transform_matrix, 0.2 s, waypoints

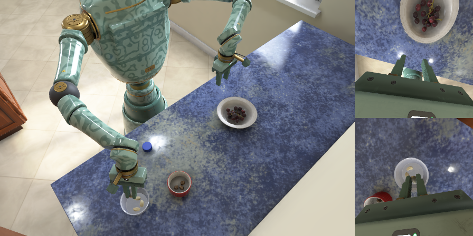R 633 -431 992, 21 -23 -95, -74 -68 0, 14. L 490 155 1055, 1 0 -100, 10 -100 0, 42. Camera 957 -469 1821, -46 36 -81, 64 77 -2
right matrix: 0.641 -0.737 0.213 0.633 -0.700 -0.676 -0.232 -0.431 0.315 0.000 -0.949 0.992; gripper: 0.014
left matrix: 0.995 0.099 0.005 0.490 0.099 -0.995 -0.002 0.155 0.005 0.003 -1.000 1.055; gripper: 0.042

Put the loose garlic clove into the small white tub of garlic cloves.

right matrix: 0.646 -0.733 0.214 0.633 -0.695 -0.680 -0.231 -0.429 0.315 0.000 -0.949 0.992; gripper: 0.011
left matrix: 0.996 0.090 0.001 0.490 0.090 -0.996 0.001 0.156 0.001 -0.001 -1.000 1.055
